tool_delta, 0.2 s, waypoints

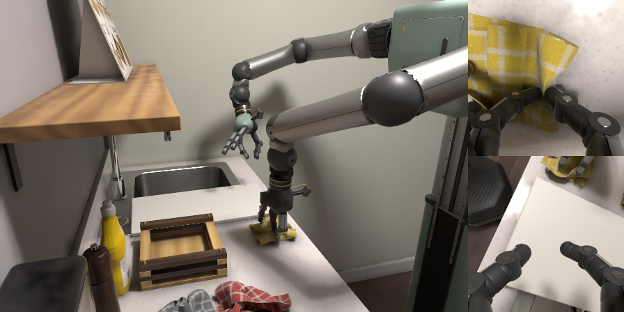R 56 392 1124, 16 82 -56, -75 -27 -61, 29, tips 0 -24 145, 23 102 129, 0 22 147, -23 103 129. L 116 526 836, -2 100 6, 25 7 -97, 0, tips 0 7 145, 23 -78 145, 0 -11 146, -23 -77 145. Base. Camera 1465, 0 33 94, 100 1 0

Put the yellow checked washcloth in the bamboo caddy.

R500500500500500500501t500500500m500500500r500500500 L501495487t500473482i500500500m500539474r500499499 B500500500
